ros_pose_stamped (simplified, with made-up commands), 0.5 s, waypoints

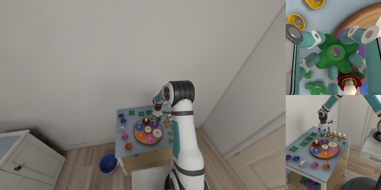R 597 -47 85, 3 -10 -99, -17 98 -11, 54, tips 0 -33 145, 30 -11 145, 22 28 146, -22 29 146, -30 -11 145. Base. Camera 27 176 873, 77 -10 -63, -13 -99 0
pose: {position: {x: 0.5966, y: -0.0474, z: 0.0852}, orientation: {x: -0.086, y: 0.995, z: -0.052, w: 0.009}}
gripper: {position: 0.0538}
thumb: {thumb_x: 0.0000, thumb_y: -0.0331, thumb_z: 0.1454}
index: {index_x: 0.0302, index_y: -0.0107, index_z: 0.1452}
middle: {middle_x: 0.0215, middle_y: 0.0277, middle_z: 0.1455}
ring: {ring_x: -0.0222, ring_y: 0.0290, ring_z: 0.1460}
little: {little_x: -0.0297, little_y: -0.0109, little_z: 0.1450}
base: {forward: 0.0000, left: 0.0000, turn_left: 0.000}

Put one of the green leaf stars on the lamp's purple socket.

pose: {position: {x: 0.5660, y: -0.0226, z: 0.0753}, orientation: {x: -0.028, y: 0.998, z: -0.050, w: 0.003}}
gripper: {position: 0.0391}
thumb: {thumb_x: 0.0000, thumb_y: -0.0309, thumb_z: 0.1448}
index: {index_x: 0.0271, index_y: -0.0093, index_z: 0.1436}
middle: {middle_x: 0.0180, middle_y: 0.0246, middle_z: 0.1441}
ring: {ring_x: -0.0181, ring_y: 0.0251, ring_z: 0.1451}
little: {little_x: -0.0279, little_y: -0.0089, little_z: 0.1438}
